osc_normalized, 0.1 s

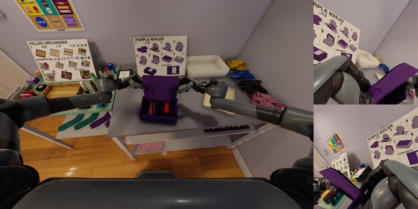R 561 -106 177, -22 92 -32, 96 26 9, 21, tips 16 16 123, 24 55 125, 6 53 125, -13 55 121. L 580 64 172, -31 -90 -32, -93 35 -7, 0, tips 16 -31 123, 23 -47 124, 6 -48 124, -13 -47 120. Base. Head 0 53. Camera 124 0 589, 61 0 -79, 0 -100 0

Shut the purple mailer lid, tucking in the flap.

[0.000, 0.000, 0.000, 0.000, 0.000, 0.000, 0.78, 0.001, 0.058, -0.009, -0.005, -0.015, -0.009, 0.000, -0.018, -0.008, 0.004, -0.011, 0.000, 0.000, 0.000, 0.000, 0.000, 0.000, 0.000, 1.00, 0.000, 0.000, 0.000, 0.000, 0.000, 0.000, 0.000, 0.000, 0.000, 0.000, 0.000, 0.000, 0.000, 0.000, 0.000, 0.000, 0.000]
